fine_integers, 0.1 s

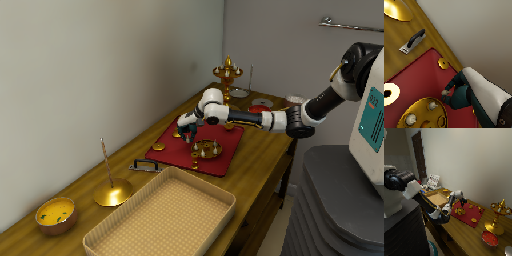R 482 -468 54, -4 -13 -99, 96 -28 0, 3, tips 15 34 125, 15 60 126, 6 44 67, -9 41 59, -21 40 54. Base. Camera 423 505 728, 4 -84 -54, -100 -3 -2
48170,-46846,5432,24450,18318,-1780,307,1494,3410,12490,1541,6044,12607,628,4391,6681,-944,4073,5946,-2107,4034,5375,0,0,0

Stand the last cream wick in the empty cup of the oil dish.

43879,-48775,5447,23136,19812,-1564,0,1585,4255,12286,1636,5367,12364,620,4381,6657,-955,4093,5930,-2071,4031,5364,-10,9,1
